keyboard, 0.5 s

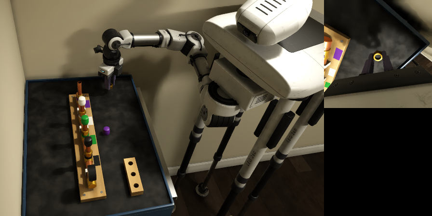R -88 875 1027, -1 100 0, 47 0 88, 23. Base. Camera 923, 11 69 72, 99 -15 0

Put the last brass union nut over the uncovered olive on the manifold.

> a43 r86 s44 q13 x23
